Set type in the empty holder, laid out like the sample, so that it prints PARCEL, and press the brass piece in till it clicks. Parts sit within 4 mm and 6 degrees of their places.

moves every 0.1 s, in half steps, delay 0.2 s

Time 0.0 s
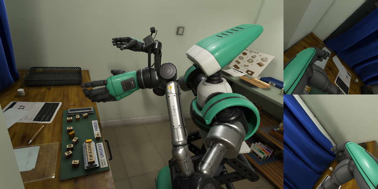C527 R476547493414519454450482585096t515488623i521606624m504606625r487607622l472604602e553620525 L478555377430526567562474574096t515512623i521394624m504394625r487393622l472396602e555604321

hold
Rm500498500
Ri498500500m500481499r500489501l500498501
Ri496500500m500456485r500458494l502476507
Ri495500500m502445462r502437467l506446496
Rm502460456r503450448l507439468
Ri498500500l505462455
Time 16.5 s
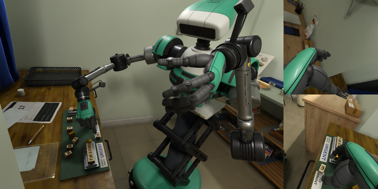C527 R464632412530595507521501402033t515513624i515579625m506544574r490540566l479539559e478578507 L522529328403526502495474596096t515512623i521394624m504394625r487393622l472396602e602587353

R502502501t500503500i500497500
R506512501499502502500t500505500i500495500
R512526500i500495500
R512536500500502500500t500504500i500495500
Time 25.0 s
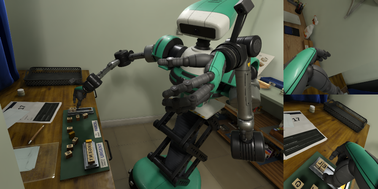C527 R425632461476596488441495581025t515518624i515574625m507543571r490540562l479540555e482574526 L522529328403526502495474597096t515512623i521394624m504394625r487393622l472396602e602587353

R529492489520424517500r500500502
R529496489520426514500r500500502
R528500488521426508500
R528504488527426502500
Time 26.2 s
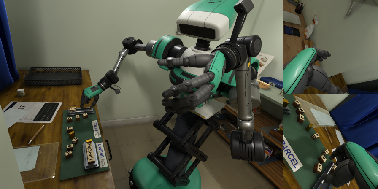C527 R443631454467594502434479428026t515518624i515575625m506543574r490540566l478539560e492558548 L522529328403526502495474596096t515512623i521394624m504394625r487393622l472396602e602587353

hold
hold
R485512498513502489500t500504500i500496500
R474526497525500480500
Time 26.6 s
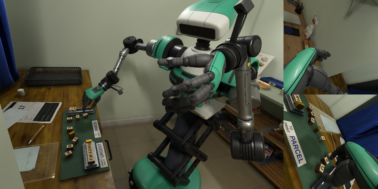C527 R444632453463593501446479419026t515518624i515575625m506543574r490540566l478539560e492557549 L522529328403526502495474596096t515512623i521394624m504394625r487393622l472396602e602587353

R476534493524498482500t500501500i500499500
R484536495519500488500t500501500i500498500
R492532498t500507499i500492498m500501498r500501498l500501499
R498524499t500500501i500499500m500501500r500501500l501500500e493504489
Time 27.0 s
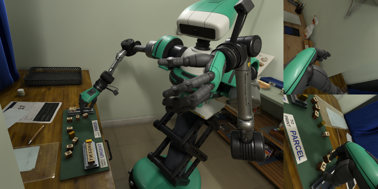C527 R440637453473595513444495417021t515521624i515572625m506543574r490540566l478539560e489562544 L522529328403526502495474596096t515512623i521394624m504394625r487393622l472396602e602587353

R502512501t500505499i500495499m500500499r500500499l501500499
R500502500t500498501i499503501m500500502r500500501l500500501
hold
Rm500500501r500500501
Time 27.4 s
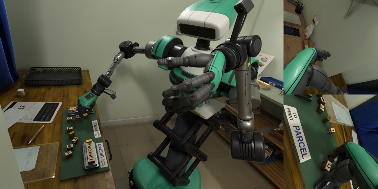C527 R439642453475595517444500417018t515524624i516569625m506544573r490541565l479539559e487564541 L522528328403526502495474597096t515512623i521394624m504394625r487393622l472396602e602587353

Rt500503500i500497500
Rt500506500i500495500
Rt500506500i500494500
Rt500505500i500495500
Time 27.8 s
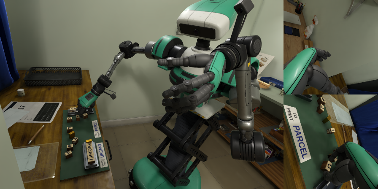C527 R439642453475595517444500417018t515523625i515571626m506543574r490540566l478539560e487564541 L522529328403526502495474596096t515512623i521394624m504394625r487393622l472396602e602587353

Rt500501500i500499500
Rt501506498i501494498r500500499l501500499
Rt501511497i502489497m500500497r500500497l501500497
Rt501515496i502485496
R500496500t501514496m500500497r500500497l501500497
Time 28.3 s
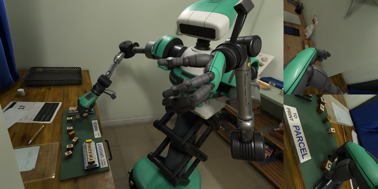C527 R439642453475595517444500417012t515528625i515566626m506543574r490540566l479539560e487564541 L522529328403526502495474597096t515512623i521394624m504394625r487393622l472396602e602587353

R500484500m500500497r500500497l501500497
R499470502500498500500m500500497r500500497
R499458502501494498500m500500497r500500497l500500498
R495454504504488498500m500500497r500500497l500500498
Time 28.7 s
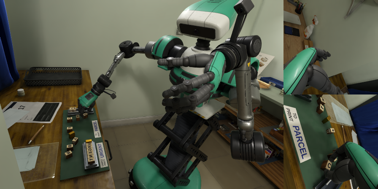C527 R439642453475595517444500417010t515529624i516565625m506543571r490540562l479539557e487563541 L522529328403526502495474596096t515512623i521394624m504394625r487393622l472396602e602587353

R487460514506470497500
R480470518509454496500m500500497r500501498l500501498
R474480524512442495500
R472490525514432496500
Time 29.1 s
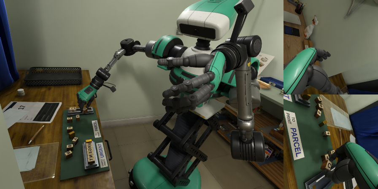C527 R438633454474595517454503412010t515529624i515565625m506543567r491540559l479539553e488560544 L522529328403526502495474596096t515512623i521394624m504394625r487393622l472396602e602587353

R468500528514428496500m500501498r499501499l500501499
R471506527514430499500
R476508521513438501500
R481508517511448502500m500501499r500501499l500501499
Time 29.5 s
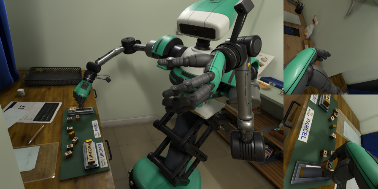C527 R432630459470594513498513401010t515530624i515565625m506544564r490541557l479541552e489558544 L522529328403526502495474597096t515512623i521394624m504394625r487393622l472396602e602587353

R490506510506468501500
hold
hold
hold
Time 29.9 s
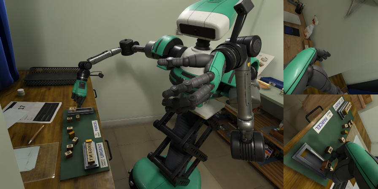C527 R427632463465593508533521408011t515530624i515565625m506545562r490542556l478542551e486560541 L522529328403526502495474596096t515512623i521394624m504394625r487393622l472396602e602587353

R498510499500498500500
R495520497502494501500
R498524496
R499520497
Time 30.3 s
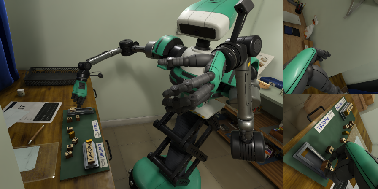C527 R427633463465593508534521408011t515530624i515565625m506545562r490542556l478542551e486561541 L522529328403526502495474597096t515512623i521394624m504394625r487393622l472396602e602587353

R501512498
R502504497498500499500
R500502500490500494500
R496504502480500491500
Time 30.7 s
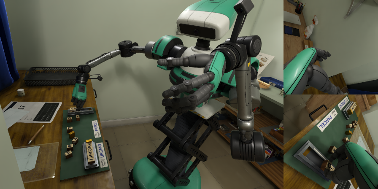C527 R427637462464593508536522409011t515530624i515565625m506545562r490542556l478542551e485562539 L522529328403526502495474596096t515512623i521394624m504394625r487393622l472396602e602587353

R493508508474500489500
R491508508473500491500
R492508507480500495500
R495506504488500497500
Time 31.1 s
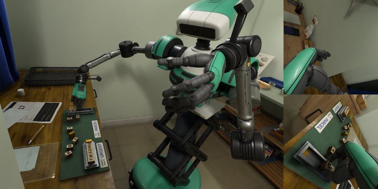C527 R426638463471595495537506407011t515529624i515565625m506545562r490542556l478542551e486563540 L522529328403526502495474597096t515512623i521394624m504394625r487393622l472396602e602587353

R499504502
R499502502
hold
hold
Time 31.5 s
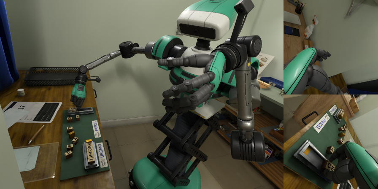C527 R425639463473595487537498407011t515529624i515565625m506545562r490542556l478542551e487564540 L522529328403526502495474596096t515512623i521394624m504394625r487393622l472396602e602587353

Rt501511497i501489497r500501500
R500498500t500504499i500496499r500501500
Rt500499500i500501500r500499500
R500496500t500499500r500499500
Rt500498500i500502500
R500494500t500498500i500502500
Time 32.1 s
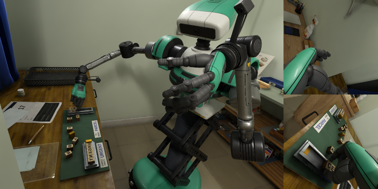C527 R425639463472595487537498407012t515528624i515566626m506545562r490543556l478542551e487564540 L522529328403526502495474597096t515512623i521394624m504394625r487393622l472396602e602587353

R501484494500502500500t500494500i500505500m500499502r500500501l500499501
R504470486500506500500t500489500i500510500m500499506r500498503
R511462465498514499500t500489500i500511500r500499506l501498505
R518460441496524500500t500492500m500500506r500499504l500499504
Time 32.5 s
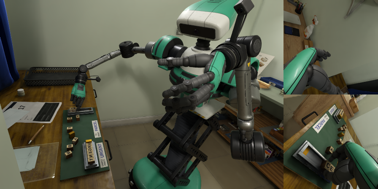C527 R425638463472595487536498407017t515525624i515569626m506545563r490542556l478542551e487564541 L522529328403526502495474597096t515512623i521394624m504394625r487393622l472396602e602587353

R525468417491534499500m500500506r500500503l501499506
R527478402488540497500r500500502
R530486397484540495500m500500503l501499503e485506475
R529490399482540494500m500500502r500500502
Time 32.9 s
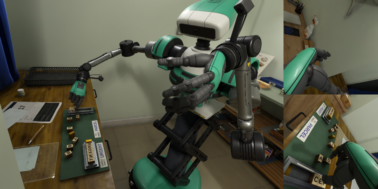C527 R428631454471595489524496403032t515515624i515580626m506544569r490540561l478540555e487562541 L522529328403526502495474597096t515512623i521394624m504394625r487393622l472396602e602587353

R529494399482540494500r500500502l500500501
R532498398482540494500r500500502l500500501
R530498397486540496500r500500502
R529502394490542497500
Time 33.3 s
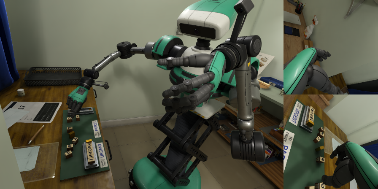C527 R435628430471595487491483402033t515514624i515580626m506544574r490540564l479539559e483565534 L522529328403526502495474597096t515512623i521394624m504394625r487393622l472396602e602587353

R528504392497546501500
R527506391504548505500
R527510391508546507500e501554359
R529516394511546509500e512540348
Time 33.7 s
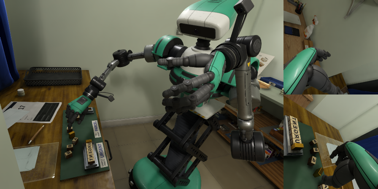C527 R441628407469595489463477410033t515514624i515580626m506544574r490540566l479539560e480576518 L522529328403526502495474597096t515512623i521394624m504394625r487393622l472396602e602587353

R525518408511540509500
R522516427508532509500
R512510459506520506500
R506506485
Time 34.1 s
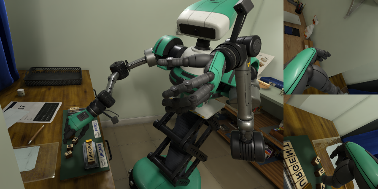C527 R447631386464593505438479424033t515514624i515580626m506544574r490540566l479539560e482585488 L522529328403526502495474596096t515512623i521394624m504394625r487393622l472396602e602587353

hold
R500502504500502500500
hold
hold
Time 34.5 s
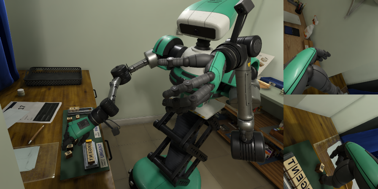C527 R449632380462592510432480430033t515514624i515580626m506544574r490540566l479539560e485587478 L522529328403526502495474597096t515512623i521394624m504394625r487393622l472396602e602587353

R483512497511500488500t500502500i500498500
R470526496522502478500t500505500i500495500
R470532496521502480500i500495500
R480536498515502486500t500505500i500494500
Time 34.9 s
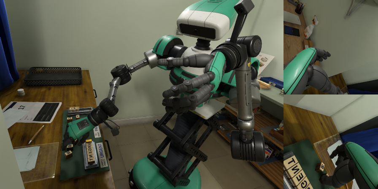C527 R448633380465593513431484430033t515514624i515580626m506544574r490540566l479539560e485586477 L522529328403526502495474597096t515512623i521394624m504394625r487393622l472396602e602587353

R491530499507500492500t500504500i500494500
R498522499t500504500i500494500
R501514503t500504500i500494500
Rt500504500i500494500
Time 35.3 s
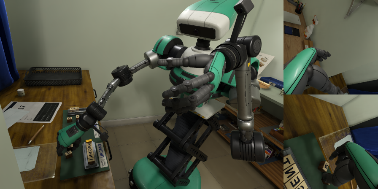C527 R443641380476594525429500430024t515520624i515573626m506544574r490540566l479539560e488585469 L522529328403526502495474596096t515512623i521394624m504394625r487393622l472396602e602587353

R500500500t500504500i500493500
Rt500504500i500493500
Rt500504500i501493500
R500492500t500502500i501496499
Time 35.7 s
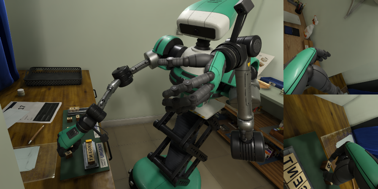C527 R444642380476594524429500429015t515524624i515565626m506544574r490540566l479539560e488586469 L522529328403526502495474597096t515512623i521394624m504394625r487393622l472396602e602587353

R501478503t500508498i501491497m500500498r500500499l500500499
R498462511500496500500t501514496i502487495m500500497r500500497l500500497
R496450530497490498500t501516496i502486495m500500497l501500497e471484550
R492446553492480498500t501517496i502485495m500500497r500500497
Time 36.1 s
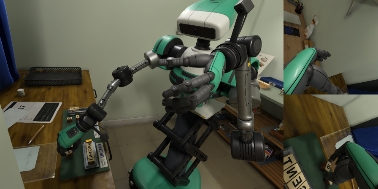C527 R444641380476594524429500429014t515525625i516562626m506544574r490540566l479539560e488585470 L522529328403526502495474596096t515512623i521394624m504394625r487393622l472396602e602587353

R488454584487470499500t501516496m500500497r500500497l501501497
R487466606480462498500m500500497
R485478616478456499500m500500497r499500497l500500498
R485486621478454501500m500500497r499500497l500500498
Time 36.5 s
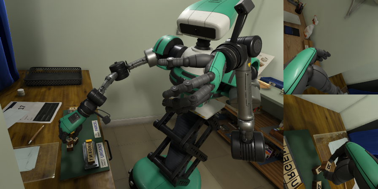C527 R442630390473595515440496420012t515526624i515561626m506544570r491540562l479539556e481583487 L522529328403526502495474596096t515512623i521394624m504394625r487393622l472396602e602587353

R487494622486454501500
R485496621496454502500m500500497r500501498l500501498
R484498618511456504500
R484502615524456507500
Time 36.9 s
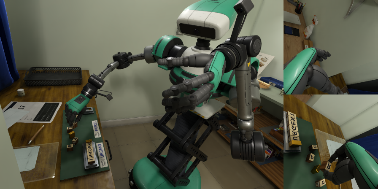C527 R439627414471596493468484407012t515526624i515561626m506544567r490540558l479540553e481576522 L522529328403526502495474597096t515512623i521394624m504394625r487393622l472396602e602587353

R482506614533456507500m500501498r500501499l500501499
R482510614535454507500
R486514612533454507500
R487518606528458507500r500501499
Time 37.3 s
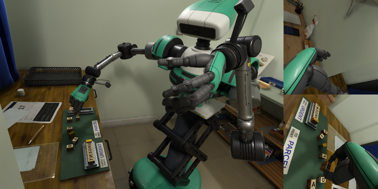C527 R435627439468595497500497400012t515526624i515562626m507545564r490541557l478541552e485565538 L522529328403526502495474597096t515512623i521394624m504394625r487393622l472396602e602587353

R487520590522466506500
R491516564514474504500
R494508534
R498502511503496499500
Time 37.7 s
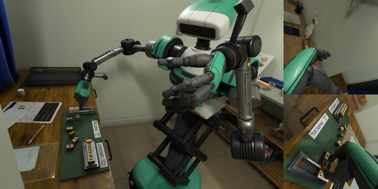C527 R432631461462592506529518406013t515526624i515562626m507545563r490542556l478542551e489559544 L522529328403526502495474597096t515512623i521394624m504394625r487393622l472396602e602587353

hold
R501500498
R502504497
R502516492504498500500
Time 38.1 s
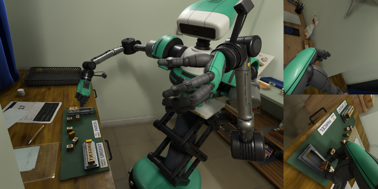C527 R431632465461592506534521408013t515526624i515562626m507545563r490542556l478542551e489559545 L522529328403526502495474596096t515512623i521394624m504394625r487393622l472396602e602587353

R502524489507496500500
R502524492
R502518497
R502510497
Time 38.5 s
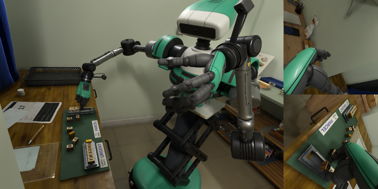C527 R431635464461592508535523409013t515526624i515562626m507545563r490542556l478542551e488561543 L522529328403526502495474597096t515512623i521394624m504394625r487393622l472396602e602587353

R500504496496500500500
R497502501487500495500
R495504504477500491500
R493506508471500490500
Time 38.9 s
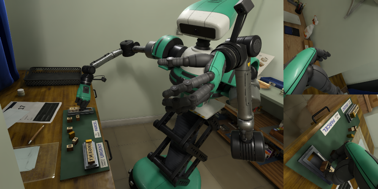C527 R431637463461592508536523409013t515526624i515561625m507545563r490542556l478542551e488562542 L522529328403526502495474597096t515512623i521394624m504394625r487393622l472396602e602587353

R492506507473500491500
R493508505482500494500
R495508504492500498500
hold
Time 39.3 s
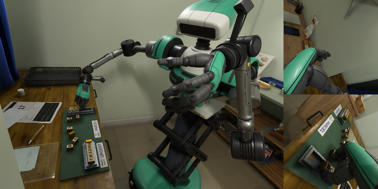C527 R430639464467594491537504407013t515526624i515561625m507545563r490542556l478542551e489562544 L522529328403526502495474597096t515512623i521394624m504394625r487393622l472396602e602587353

hold
R500500500
hold
Rt501510498i501491498
Rt500502500i500498500
R500498500t500499500i500501500
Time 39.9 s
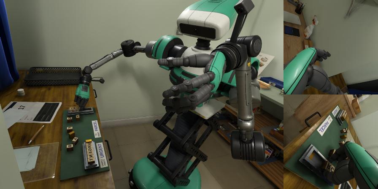C527 R430640464468594488537500407013t515526624i515562626m507545563r490542556l478542551e489562544 L522529328403526502495474596096t515512623i521394624m504394625r487393622l472396602e602587353

R500498500t500498500
R500496500i500502499
Rt500498500i500502500
R500492500499502497500t500494500i500510500m500499503r500499502l500499501
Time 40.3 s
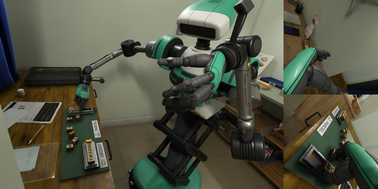C527 R430639464468594488537500407016t515524625i515564626m507545563r490542556l478542551e489562544 L522529328403526502495474596096t515512623i521394624m504394625r487393622l472396602e602587353

R501480498499506497500t500489500i500514500m500499504r500499504l501497503
R500470496500518496500t500490500i500513500m500499507l501498505
R502470492501538494500t500495500m500499507r500499506l500499503
R503474488499556490500t500499500m500500506l500500502
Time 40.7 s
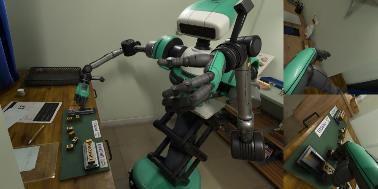C527 R430636463469594489533500406029t515516625i515575626m507544566r490541559l479539553e489561545 L522529328403526502495474597096t515512623i521394624m504394625r487393622l472396602e602587353

R503480488494562490500t500501500m500500504r500499504l500500502
R503486488490564490500
R503490490486560492500r500500502l500500502
R503492490484556495500
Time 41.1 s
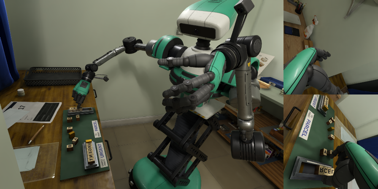C527 R430632462472596497500497400034t515513625i515580626m507544573r490540564l478539556e491557548 L522529328403526502495474597096t515512623i521394624m504394625r487393622l472396602e602587353

R502492492483552497500l501500502
R502492492482550499500
R504494493481550501500
R502494492478548501500
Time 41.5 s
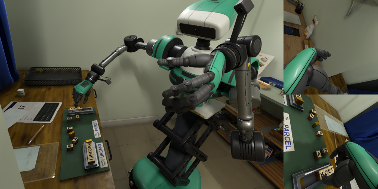C527 R431630460476597497460488409033t515514625i515580626m507544574r490540566l479539558e493555550 L522529328403526502495474597096t515512623i521394624m504394625r487393622l472396602e602587353

R503494490476554502500
R504494489474566501500
R504494486472574500500
R502496485472576496500e477540468
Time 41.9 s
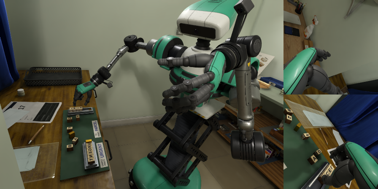C527 R432629458473596491427474437033t515514625i515580626m507544574r490540566l479539559e493555550 L522529328403526502495474597096t515512623i521394624m504394625r487393622l472396602e602587353

R502500485477578489500e469544454
R500500484479578481500
R502504485481578477500
R501506487479576476500
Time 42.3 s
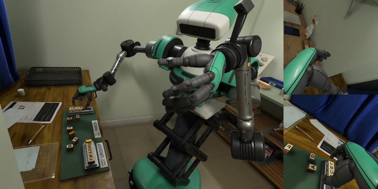C527 R432629455472595488406470483033t515514625i515580626m507544574r490540566l479539559e489562544 L522529328403526502495474597096t515512623i521394624m504394625r487393622l472396602e602587353

R503508488478576478500
R503508488479578481500
R505508487481578489500
R506508485483578497500e488538428
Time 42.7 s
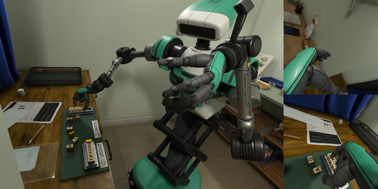C527 R433630452481597485412490547033t515514625i515580626m507544574r490540566l479539559e484572532 L522529328403526502495474596096t515512623i521394624m504394625r487393622l472396602e602587353

R505508487486572501500
R505504487491562504500
R505504491495544504500
R502500497498520503500
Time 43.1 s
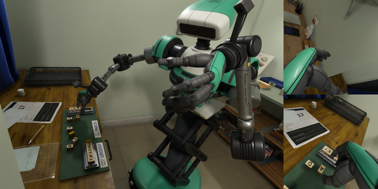C527 R434632449475595484449501586033t515514625i515580626m507544574r490540566l479539559e481580517 L522529328403526502495474596096t515512623i521394624m504394625r487393622l472396602e602587353

hold
hold
R500500500
R497508498500500500500t500505500i500495500
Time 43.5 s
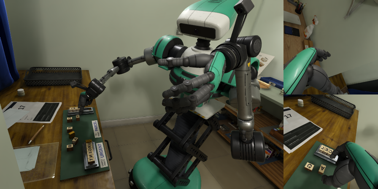C527 R434632448471595487462501592033t515514625i515580626m507544574r490540566l479539559e481583512 L522529328403526502495474597096t515512623i521394624m504394625r487393622l472396602e602587353

R490520497
R488530497502502501500t500505500i500494500
R489538498t500504500i500494500
R494536499t500504500i500493500
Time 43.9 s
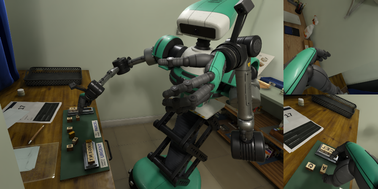C527 R433635448471595487462501593027t515518625i515576626m507544574r490540566l479539559e482584511 L522529328403526502495474596096t515512623i521394624m504394625r487393622l472396602e602587353

R498530499t500504500i500493500
R501520498t500505500i500493500
Rt500505500i500493500
Rt500505500i500493500
